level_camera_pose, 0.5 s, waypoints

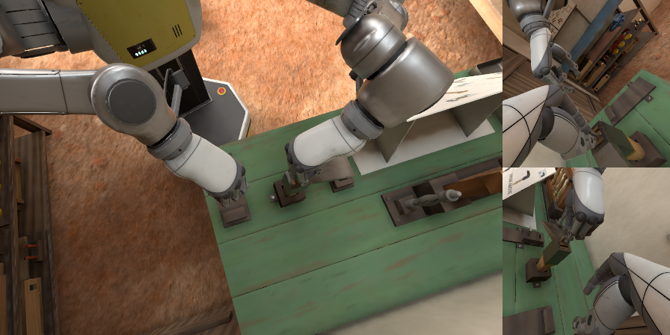R -73 458 93, -8 99 -15, 89 0 -46, 23, tips 14 22 134, 17 77 135, 7 47 80, -11 44 71. L 83 476 123, -1 96 -27, 95 9 29, 0, tips 17 -41 134, 18 -57 136, 7 -49 68, -11 -47 60. Base. Camera 692, -4 96 27, 100 4 0
R482615273492599485589500454023t500500500i500500500m500500500r500500500 L521619281499596473595509529000t500500500i500500500m500500500r500500500 B500500500

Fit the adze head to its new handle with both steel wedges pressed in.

R482615273492599485589500454001t501518496i502481496m500500497r500499498 L521618281499596473595509529001t500503500i500498499r500501500
